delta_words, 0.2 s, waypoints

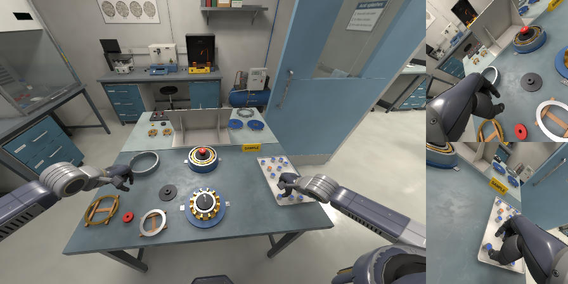R 320 600 352, -2 100 0, 4 0 100, 19, tips 15 23 124, 15 71 126, 7 44 74, -10 40 66, -22 39 60. L -339 508 319, 1 100 0, -9 0 -100, 6, tips 15 -32 125, 16 -62 125, 6 -44 74, -10 -40 66, -22 -39 60. Base. Camera 681, 0 65 76, 100 0 0

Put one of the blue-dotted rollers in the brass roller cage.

R right 13 down 18 away 1 cw 1 tipright 1 open 1t500500500i500500500m500501500r500500500l500500500 L left 3 tipleft 1 close 1t500500499i500500500m500500500r500500499l500500500 B500500500
